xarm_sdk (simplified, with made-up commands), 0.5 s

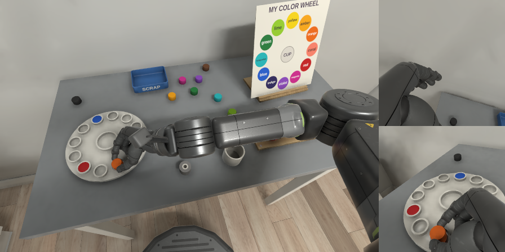R 343 153 36, -35 61 -71, 87 50 0, 10, tips 15 29 124, 15 63 125, 6 45 63, -10 43 55, -22 42 51. L 456 375 298, 45 -55 -70, -77 -64 0, 96, tips 15 12 123, 21 -106 124, 4 -106 125, -13 -107 122, -28 -104 102. Base. Camera 151 -3 455, 57 -5 -82, -7 -100 1
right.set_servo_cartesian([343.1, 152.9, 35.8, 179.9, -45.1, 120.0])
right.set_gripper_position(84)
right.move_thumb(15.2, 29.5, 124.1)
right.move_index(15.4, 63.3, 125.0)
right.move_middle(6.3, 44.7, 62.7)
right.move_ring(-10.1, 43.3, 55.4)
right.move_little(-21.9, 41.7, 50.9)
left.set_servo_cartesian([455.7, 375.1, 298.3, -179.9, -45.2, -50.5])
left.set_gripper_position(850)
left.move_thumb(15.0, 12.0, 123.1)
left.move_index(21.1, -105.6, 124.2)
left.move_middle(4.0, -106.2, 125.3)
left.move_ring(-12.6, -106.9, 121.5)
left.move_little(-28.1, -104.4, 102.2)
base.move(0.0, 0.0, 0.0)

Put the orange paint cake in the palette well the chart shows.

right.set_servo_cartesian([343.2, 152.9, 29.5, 179.8, -45.1, 120.0])
right.set_gripper_position(0)
right.move_thumb(16.3, 42.8, 119.9)
right.move_index(17.3, 50.3, 121.0)
right.move_ring(-10.2, 43.6, 55.1)
right.move_little(-21.3, 41.0, 51.1)
left.set_servo_cartesian([455.7, 375.0, 298.3, -179.9, -45.2, -50.5])
